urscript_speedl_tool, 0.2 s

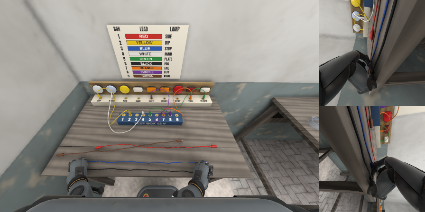R 244 625 102, 74 67 3, 14 -20 97, 2, tips 17 34 108, 25 61 109, 6 44 75, -13 40 67. L -428 625 116, -74 67 3, 13 20 -97, 3, tips 18 -33 108, 25 -61 109, 6 -44 75, -13 -40 66. Base. Head 0 49. Camera 631, 0 75 66, 100 0 0

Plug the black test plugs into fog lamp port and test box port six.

speedl(in_tool([0.000, 0.000, 0.000, 0.00, 0.00, 0.00]), a=5) # right
rq_move(251) # right
set_thumb([0.002, -0.006, -0.004]) # right
set_index([0.000, 0.000, 0.000]) # right
set_middle([0.000, 0.000, 0.000]) # right
set_ring([0.000, 0.000, -0.006]) # right
speedl(in_tool([0.000, 0.000, 0.000, 0.00, 0.00, 0.00]), a=5) # left
rq_move(254) # left
set_thumb([-0.001, 0.000, -0.002]) # left
set_index([-0.003, 0.009, -0.004]) # left
set_middle([0.000, 0.000, 0.000]) # left
set_ring([0.000, 0.000, 0.000]) # left
set_base([0.000, 0.000, 0.00])
set_head([0.00, 0.00])
